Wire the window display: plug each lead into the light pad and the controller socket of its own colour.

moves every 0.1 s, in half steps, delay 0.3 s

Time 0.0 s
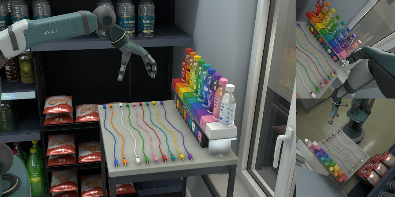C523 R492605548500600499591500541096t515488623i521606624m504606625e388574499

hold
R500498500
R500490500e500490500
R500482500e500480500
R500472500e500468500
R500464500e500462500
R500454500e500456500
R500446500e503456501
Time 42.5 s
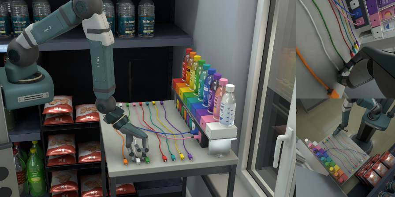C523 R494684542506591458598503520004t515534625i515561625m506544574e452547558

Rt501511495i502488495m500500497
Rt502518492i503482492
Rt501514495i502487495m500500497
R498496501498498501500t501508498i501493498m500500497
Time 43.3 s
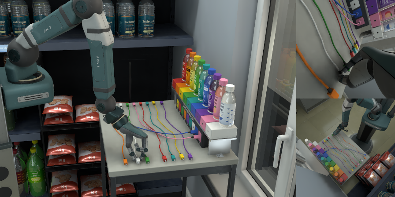C523 R494684542506590458598504521001t515536624i516559625m506544570e451547558

R506432528484468514500t501509497i502491497m500500497
R507448532484466514500t501508498m500500497
R508464534487466515500i501492498
R511472535487466515500m500500497
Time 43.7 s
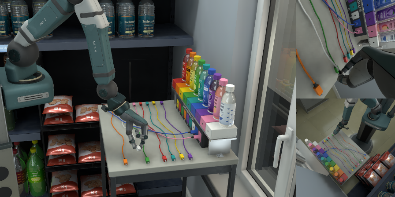C523 R494670545506587451592513536001t515536624i516559625m507544567e443535563

R513476538486466513500m500501498
R511478539486466513500
R511480541487466510500
R513482540487464510500
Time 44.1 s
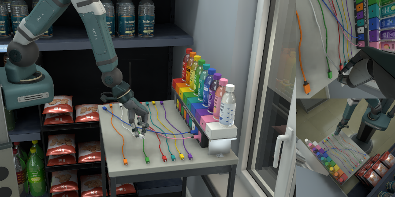C523 R496662551510582444580527554001t515536624i516559626m507544564e437528569

R513484540487464510500
R513484540488464512500
R513486540488464512500
R516488541487464510500
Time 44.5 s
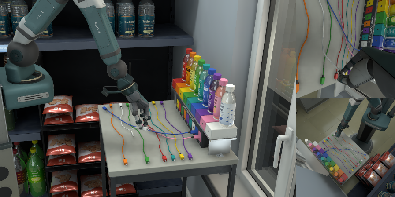C523 R499658559519578440562538569001t515536624i516559626m507545563e435526573

R519492542489464509500
R521496543489464509500
R526502543489464509500
R534508546489464509500t501509497i502491497
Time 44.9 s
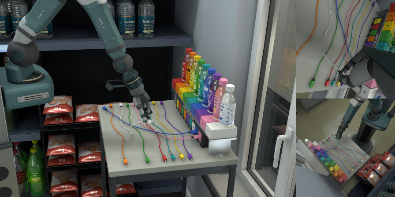C523 R501656566527574439542548577001t515536624i516559626m507545563e434525577

R544518550490464507500t501511496i502489496
R552530554490464507500t501513496i502487495
R562544556490464507500t502515495i502485494
R571554556492468506500t502516494i503484494
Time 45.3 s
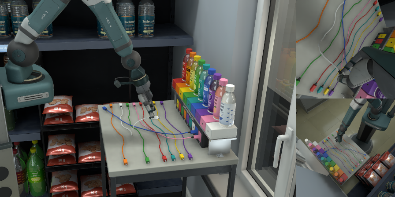C523 R508656576539571441515558580001t515536624i516559626m507545563e437527581

R568552551493474505500t502519493i503482493
R562546542495480504500
R551536532496484502500t502518493
R546530525498490501500
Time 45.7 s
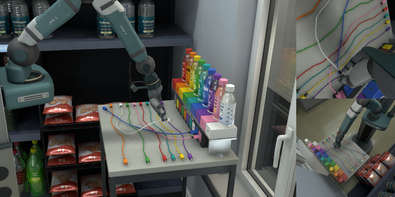C523 R522665587549569447494564577001t515536624i516559625m507545563e447537587

R546526519500494500500
R546526515500496500500t502516494i503484493
R542522512t502518493i503482492
R537518510t502516494i503484493
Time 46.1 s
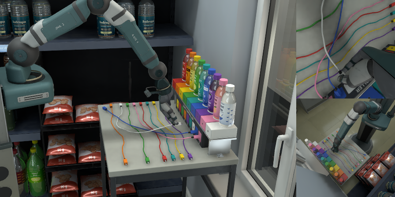C523 R531672592553569450485565574000t515537624i516559625m507545563e455548590

R522510506t502514495i502486495
Rt501508498i501492498
Rt501507498
hold
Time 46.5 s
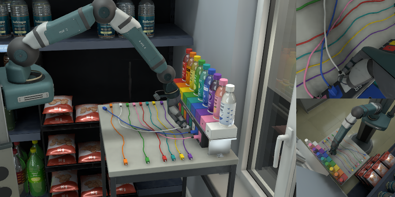C523 R541677595553569451484565574000t515537624i516559625m507545563e460557592

hold
R505500502501502497500
R508502503
R511502504
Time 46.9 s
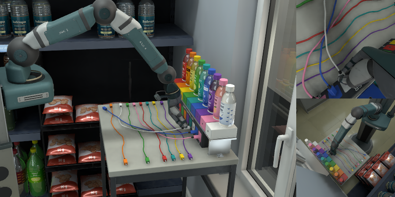C523 R541677595553569451484565574001t515536624i516559625m507545563e460557592

R510500502
R510500502
R510500502
hold
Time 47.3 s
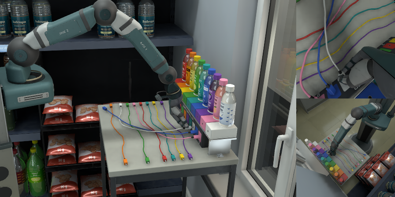C523 R543677596554568451486565574001t515536624i516559625m507545563e461558592

R504498500t501509497i502491497
Rt501511497i502489496
Rt500512496i502487495
Rt501514495i502485494
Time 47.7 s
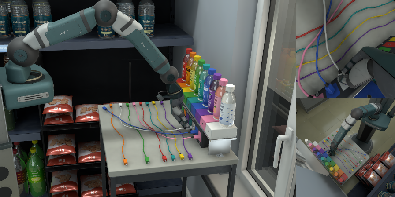C523 R544677596554568451485565574001t516536624i516559625m507545563e461560592

Rt501519492i503481492
R504500498499496498500t503529486i506472486
R504500498497494499500t503530486i506470485
R506498499i506470484
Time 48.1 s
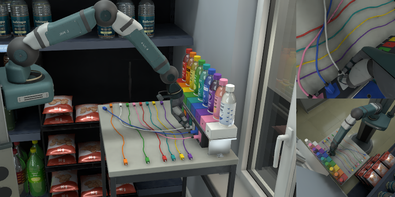C523 R544677596554568451485565574001t516536624i516559625m507545563e461559592

R509498500
R511498500t503530485
R513498501
R518498501
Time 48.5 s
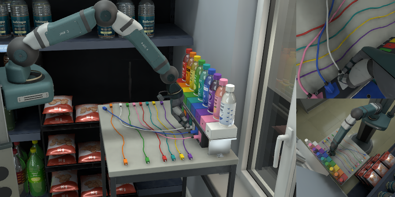C523 R545677596555568451484566573000t517537624i516558625m507545563e461560592

R520498500
R520498500
R520496500
R520498500t500529486
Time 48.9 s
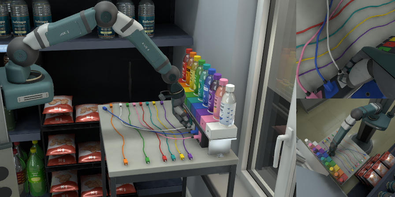C523 R546677596555568451483566573000t517537624i516559625m507545563e462561592

hold
Rt500529485
hold
R515498500t500523490i504476489
R506500499t500508497i501491497
R500500500t500499500i500501500
R497500499t500497500i501503500
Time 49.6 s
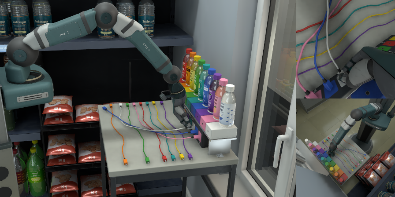C523 R547677596554568451483566573000t519538623i517559625m507545563e462562592

R496498502t500496500i500504500
R484486509500498500500i500503500
R472474515
R457466502504508498500t498496501i499500500m500499505
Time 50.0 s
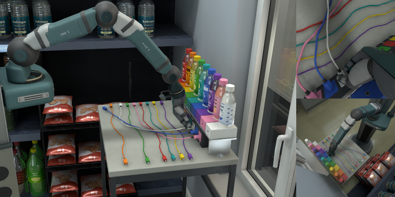C523 R546677596555568451484566573003t519535624i516562625m507545563e462561592

R447468480507520497500t497496501i499500500m500499506
R448472462509528496500m500500506
R457480453511534495500t498498500m500500502
R471486454513538494500m500500502
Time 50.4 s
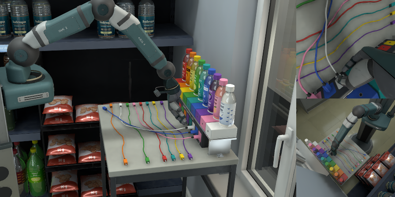C523 R540672597554568451487565575007t518532624i516564625m507544565e459554593

R481490456513538494500m500500502
R489494459513536494500t499500500
R493496459513536494500m499500502
R496498460513536494500m499500502
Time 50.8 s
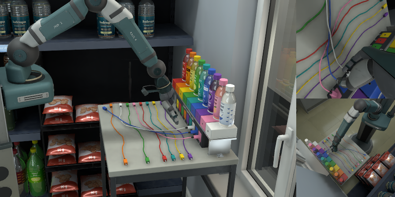C523 R532668588544570445508558581010t516529624i515564625m507544569e454545589

R496496462515536494500m500500502
R498498461515536494500m500500502
R498498461515536494500m500500502
R501498462515536494500
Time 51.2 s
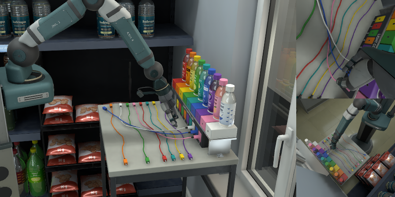C523 R530667580533574442531550581010t515529624i515564625m506544572e452543584

R501498462515536494500
R501500462514534492500m500500501
R501500462514534492500
R501500462516534491500
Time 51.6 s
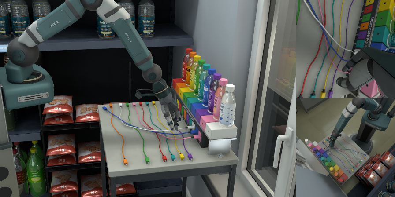C523 R529667572522579443553539575010t515529624i515564625m506544574e452542580

R500500461516536491500
R500502461516534491500
R498502461516534491500
R499504463516532491500
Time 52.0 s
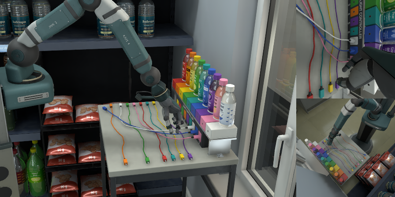C523 R529667566514584447570530565010t515529624i515564625m506544574e452542576

R497506464516530491500
R498510466514528492500
R496512467514528492500
R494520467514528492500
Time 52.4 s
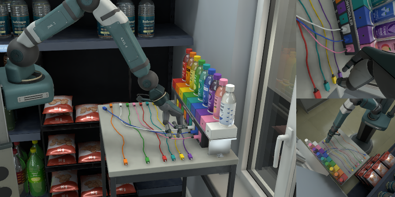C523 R529668558507589455587517547010t515529624i515564625m506544574e452543572

R492530466514526492500
R494532472510520493500
R496526480507516495500
R498514490
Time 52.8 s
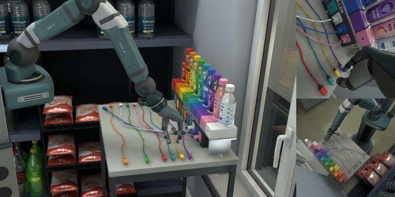C523 R527672552504593464595507529010t515529624i515564625m506544574e452544568

R498504496
R499500498500500500500
hold
R500502500
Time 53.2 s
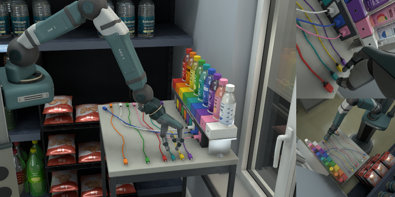C523 R527676548504595468598504521010t515529624i515564625m506544574e454548565

R501518502
R503534501
R503540501
R503534501
R501520502
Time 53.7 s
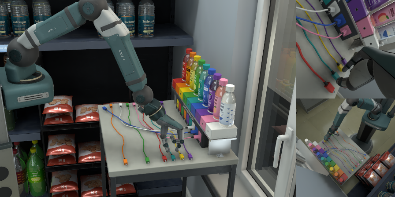C523 R527679548503595468598504521010t515529624i515564625m506544574e455549565

hold
Ri500501500
Rt500504500i500496500
hold
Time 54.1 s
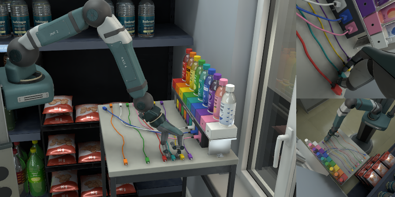C523 R527684548503595468598504521010t515529624i515564625m506544574e458554564

Rt500504500
Rt500504500i501495500
Rt500504500i501495500
Rt500504500i501495500
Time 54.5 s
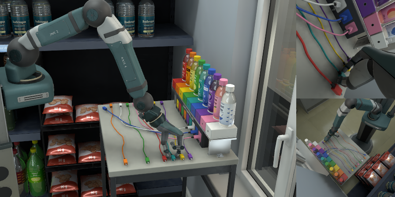C523 R527684549504595468598503521005t515532624i515561625m506544574e458554565

Rt500503499i500496499
Rt501510496i502489495m500500497
Rt502517493i503482492
R499502498t502519493i504482492m500500497
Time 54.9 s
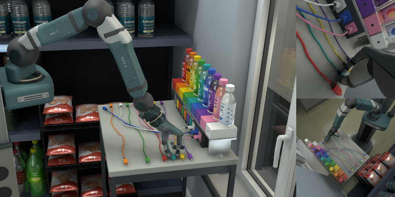C523 R527684549504595468598503521002t515534625i516559626m506544574e458554565

R498488501498496501500t501512496i502488496m500500497
R499466507493490505500t501507498i501493498m500500497
R498444514491482509500m500500497
R494430522486474513500m500500497
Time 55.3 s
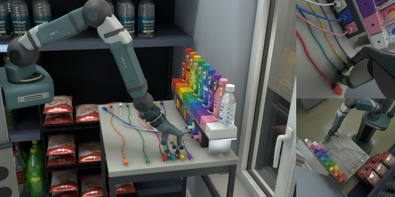C523 R527684548504595468598504521000t516535624i517558625m506544571e458554565

R491434528484468514500m500500497
R488448536484466514500m500500497
R485464540484466514500m500500497
R483474540484466514500m500500497
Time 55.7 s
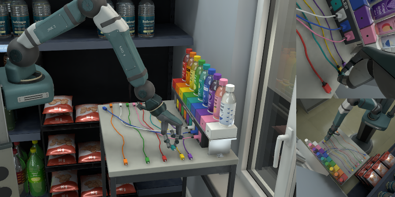C523 R526673552503592461593512534001t515535624i516559625m506544568e454547567

R482480543486464513500
R482482543486464513500m500501498
R482484543486464513500
R480486544486464513500
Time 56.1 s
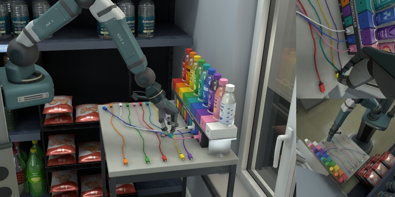C523 R523665559506587451581525554001t515535624i516559625m506544564e449539572

R480488544487464510500
R480490544487464510500
R483490545487464510500
R485492546488464512500
